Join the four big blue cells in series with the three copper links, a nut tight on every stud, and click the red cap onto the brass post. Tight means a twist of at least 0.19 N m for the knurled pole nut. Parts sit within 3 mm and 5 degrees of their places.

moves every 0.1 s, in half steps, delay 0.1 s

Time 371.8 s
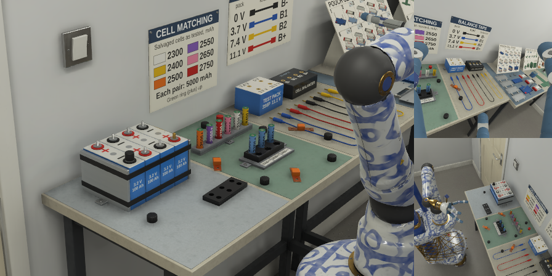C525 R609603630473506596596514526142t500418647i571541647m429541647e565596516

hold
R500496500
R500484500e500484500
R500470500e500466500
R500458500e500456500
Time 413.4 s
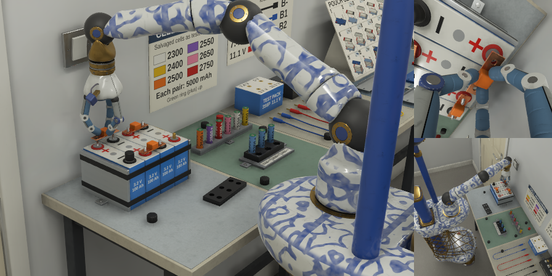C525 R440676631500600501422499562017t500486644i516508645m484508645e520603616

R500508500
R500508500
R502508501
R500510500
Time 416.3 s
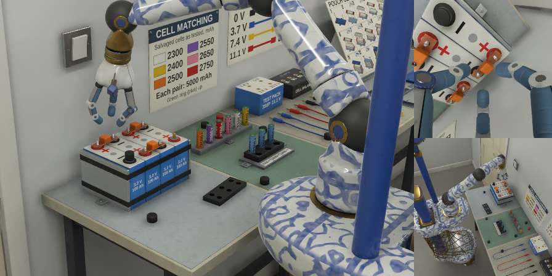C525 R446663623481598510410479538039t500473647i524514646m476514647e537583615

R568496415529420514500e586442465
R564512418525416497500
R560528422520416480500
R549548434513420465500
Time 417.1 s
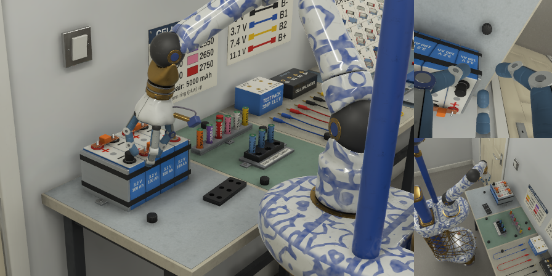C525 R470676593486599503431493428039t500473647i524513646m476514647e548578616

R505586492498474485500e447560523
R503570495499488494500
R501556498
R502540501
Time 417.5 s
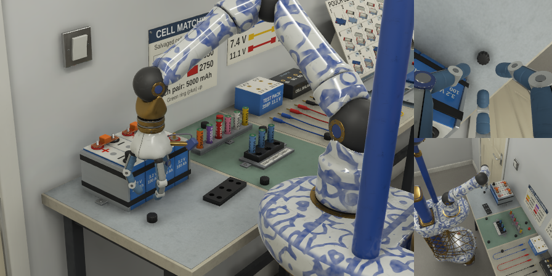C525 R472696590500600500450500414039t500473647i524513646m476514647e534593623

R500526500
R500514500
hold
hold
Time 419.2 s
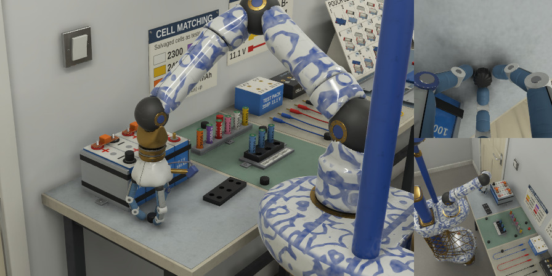C525 R472710590500600500449500414027t500478647i519511646m482511647e529599623

Rt500508496i490494495m511494494
Rt500512493i484491490m516490490
Ri484492491
Ri485492492m514491492
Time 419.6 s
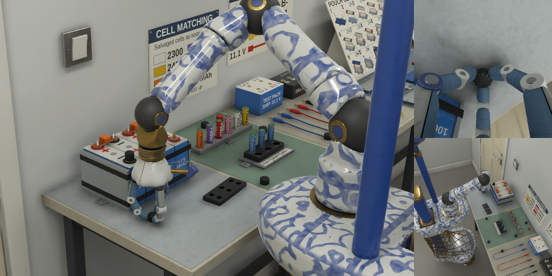C525 R472710590500600500449500414018t500482646i515508645m486508646e529599623

Rt500511495
hold
hold
R500476500e511492502
R500448500e522478500
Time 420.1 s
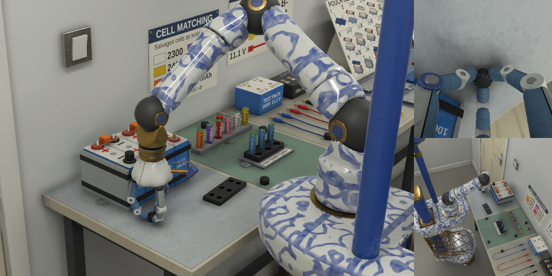C525 R472709590500600500449500414018t500482646i515509645m486508646e529599623

R502422501502498501500e534462495
R501404503502494504500
R499390509505484515500
R497384519509474527500e587432489
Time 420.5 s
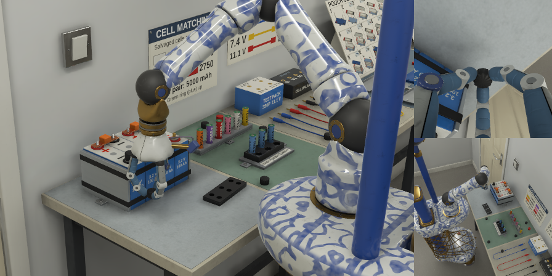C525 R472688591494600502454499411018t500482646i515509645m486508646e540587621

R492388535517466540500e603432487
R484398554526460545500e607442485
R476418575530456535500e584468495
R469440594530456519500e552498515
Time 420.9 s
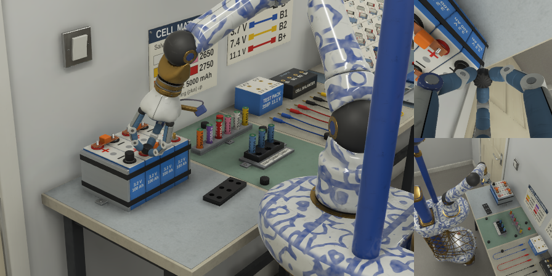C525 R469668600467594511477503403018t500483646i515509645m486508646e557577619

R462464608526458500500e512530541
R457482615521460482500e475556553
R453498617508462465500e434578555
R456508614497464453500e401592544
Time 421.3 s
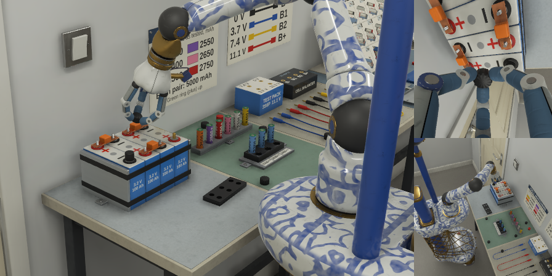C525 R460661623467593515509519402018t500482646i515509645m486508646e561583626

R461522601490468453500
R468532584487476461500
R477540559490484475500
R485546538495490485500
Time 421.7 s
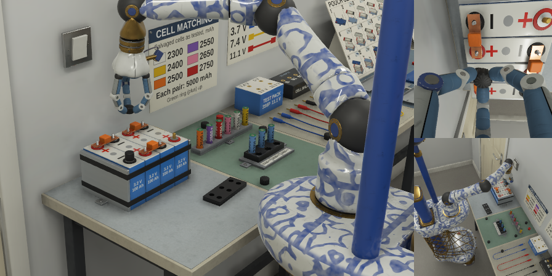C525 R453667644497600501535502406018t500483646i515509645m486508646e535605632

R494542520500496493500
R498530506
R500516500
hold
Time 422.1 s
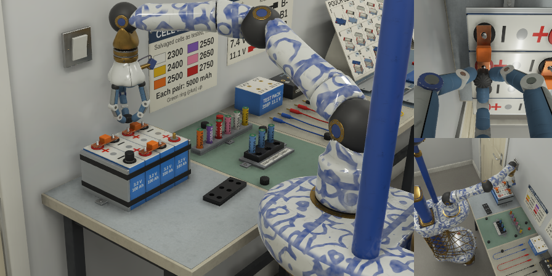C525 R452674647500600500537500407018t500483646i515509645m486508646e532609632

hold
hold
R499502497
R499504497
R499508497
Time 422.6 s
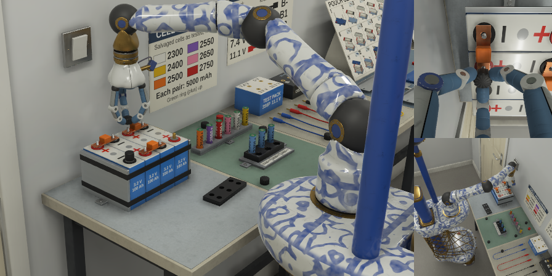C525 R452674646500600501537500407018t500483646i515509645m486508646e532610632

R500508496
R499508497
R500510500
R500510500
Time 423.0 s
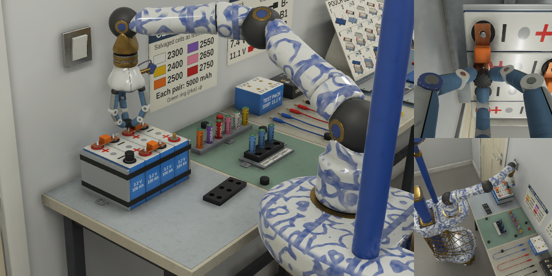C525 R452677646500600501537500407018t500483646i515509645m486508646e532610632

R500510500
R501510498
R500510500
R500506500
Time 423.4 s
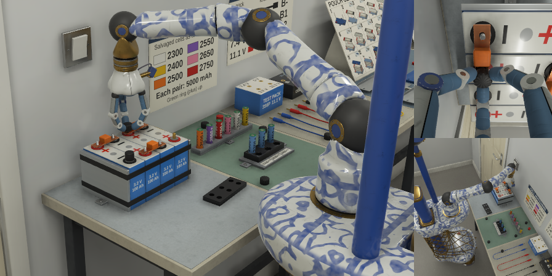C525 R452679646500600501537500407018t500482646i515508645m486508646e532611632

hold
R500502500
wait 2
Rt500506498i493495497m508496497
Rt500501500i499500500m501500500
Rt500499500i501501500m499500500
Rt500499500i501501500m499501500
Rt500499499
Rm499500500
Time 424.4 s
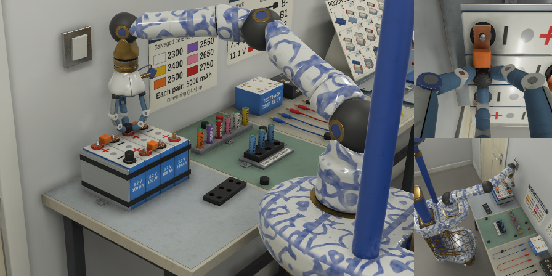C525 R452679646500600501537501407022t500480646i517509646m484509646e532611633

R500490500
R500472500e501496498
R500466500t500503501i496498500m504498500
R502478501t500509501i501501500
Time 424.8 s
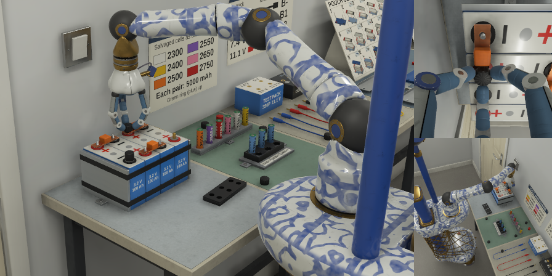C525 R452676646500600501537501407023t500480645i517509646m484509646e532610632

R502490501500478500500t500509501
R502498501498440499500t500504500m504498500
R500500500498414499500t500502500m504498500
R500500500500406500500t500504498i494496498m505497497
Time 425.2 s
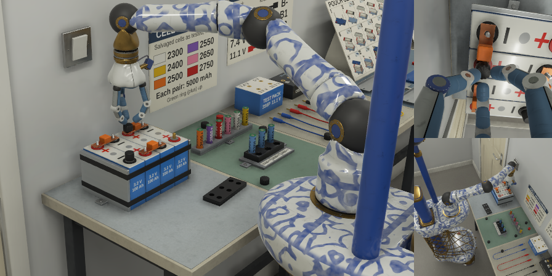C525 R452674646500600500562500422014t500488647i518510646m488507646e532611632

R501500498502426501500t500501500i499499500m501499500e504512509
R500500500500464500500i495497501m500500501
R500500500500490500500i498499501
Ri497498501
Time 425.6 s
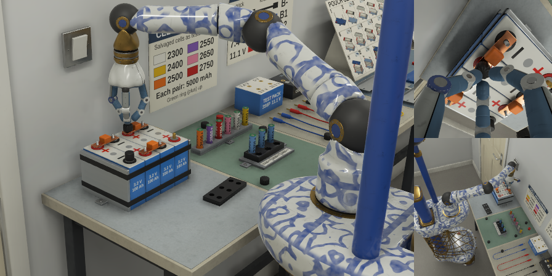C525 R452674646500600500589500455009t500489646i514508646m490505646e532613633

Ri496498500
R500506500t500504498i495497497m506497497
R502516501t500500501i498499500m501500500
R501518503500524500500t500499500i499500500
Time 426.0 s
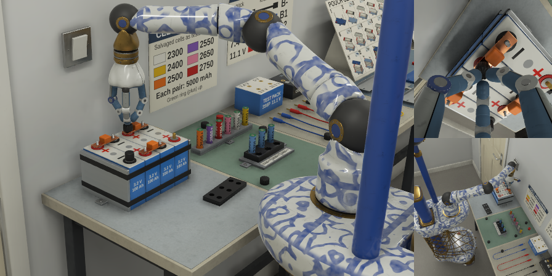C525 R452674646500600500589500455005t500490646i511506646m491505646e533613634

R502510501500568500500t500498501i500500501m498501501
R500510500498600499500i500500501m497501501
R499510502498610499500t500498501e499494494
R499510502500612500500t500497502m497502502e498494496
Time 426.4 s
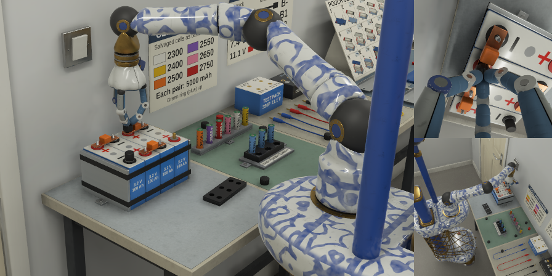C525 R452675646500600500554500416003t500491646i509505646m492504646e532611633

R499510502500612500500i500501502m497502502e499490494
R499510502500612500500e497490493
R501510503498612499500t500496502m496502502
R499512502498612499500i501501502
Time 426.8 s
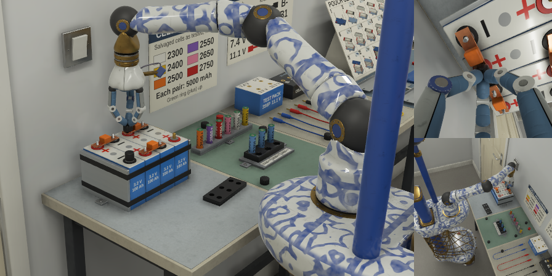C525 R452675646500600500485500401003t500491646i508505646m492505646e532609631

R499512502500612500500t500496502
R499512502500612500500t500496502i502502502e498490492
R501512503500612500500e497492493
R501512503498612499500t500496502i503503502e496492491
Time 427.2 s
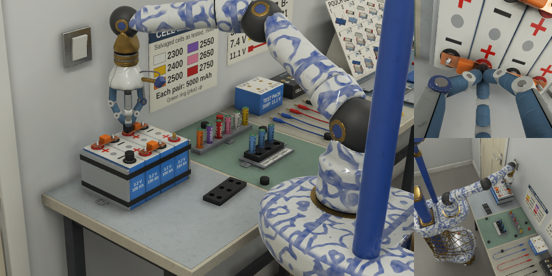C525 R452675646500600500417500444003t500490646i508504646m491505646e531605629

R501512503500612500500t500495502e495490490
R501512503500612500500e495488490
R501512503500612500500i504503502e495488490
R501512503498612499500m496501502e493492488
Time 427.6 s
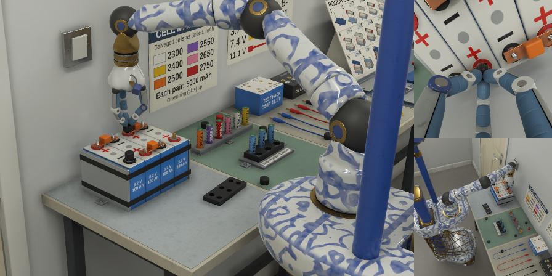C525 R452675646500600500403500523004t500490646i508504646m491506646e530602626

R502512501498610499500t500495502e494490487
R502512501500612500500i504504502m496500502e494488487
R502512501500612500500
R502512501498612499500m495500502
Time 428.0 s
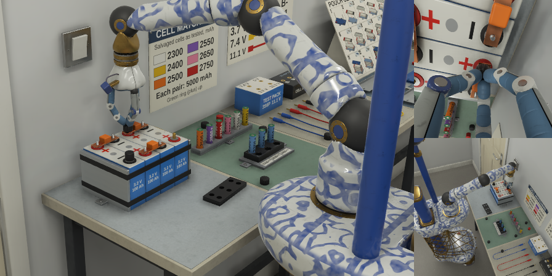C525 R452675646499600500460500592004t500490646i509504646m492506646e529599622

R500512500498612499500
R500512500500586500500i503505502m495499502
R501512498501542498500m494499502
hold
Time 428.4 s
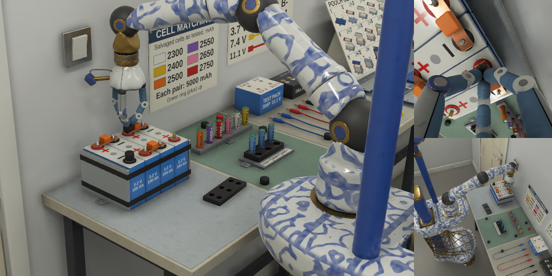C525 R452675646499600500527500596005t500489646i509505646m492506646e527597619

Ri503505502
Rt500495503
R502506501
R502494501
R502490501500476500500m496500502e505502508
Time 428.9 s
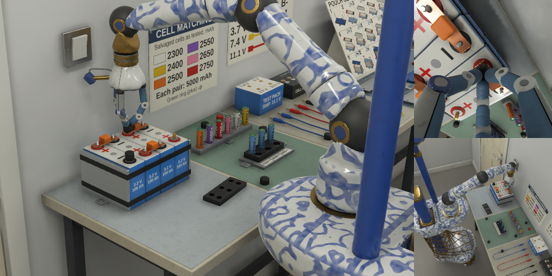C525 R452675646500600500529500596007t500489647i510507647m490505647e527596619

R500492500500432500500t500501499i500499500m500500501e507508514
R500498500500402500500t500504498i498497499m503500499e508512517
R498500499500392500500m504500498
R500500500500390500500t500502499i498498499
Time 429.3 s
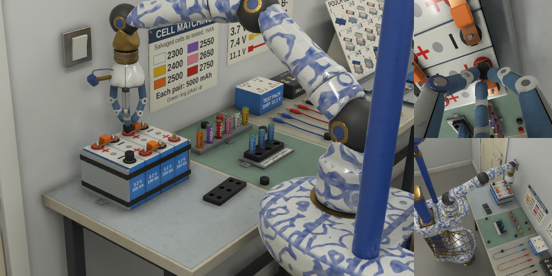C525 R452674646500600500476500597009t500488647i511507648m488505648e529598622

R502500501500390500500m502500499
R502500501500390500500e505514518
R500500500501390498500
R500500500501392498500
